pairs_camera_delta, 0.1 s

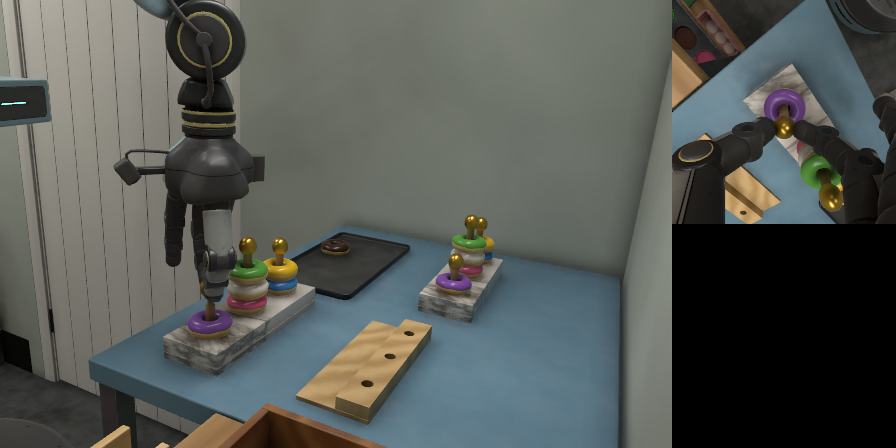R -156 66 672, -6 95 30, -41 -30 86, 15, tips 0 -20 175, 30 95 176, 0 19 177, -30 94 176. Camera 367, 5 -96 -28

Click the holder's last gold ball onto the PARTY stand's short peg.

position x=+0 y=+8 z=+3 rotation rx=-0.1 ry=+0.0 rz=-0.2 grip=-15 thumb thumb_x=+0 thumb_y=+17 thumb_z=-7 index index_x=+0 index_y=+0 index_z=+0 middle middle_x=+0 middle_y=-27 middle_z=-12 ring ring_x=+0 ring_y=+0 ring_z=+0
